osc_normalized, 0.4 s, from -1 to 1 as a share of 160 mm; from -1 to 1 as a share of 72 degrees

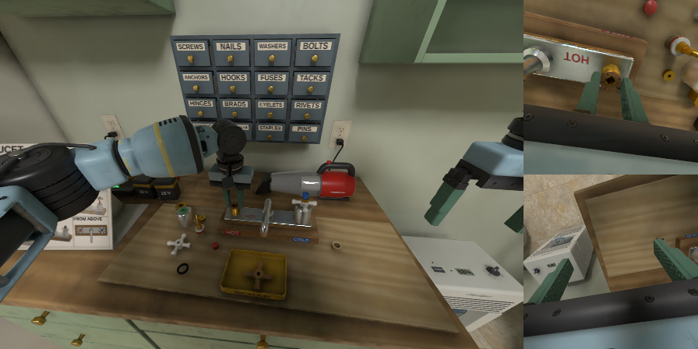R 425 -302 244, -1 0 -100, 0 100 0, 110. L 573 142 99, 0 1 -100, 1 100 1, 27. Base. Head 7 32. Camera 189 11 454, 84 11 -54, 12 -99 0

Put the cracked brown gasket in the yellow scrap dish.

[0.000, 0.000, 0.000, 0.000, 0.000, 0.000, -1.00, -0.122, -0.032, 0.083, 0.000, 0.000, -0.159, 0.55, 0.000, 0.000, 0.000, 0.000, 0.000]
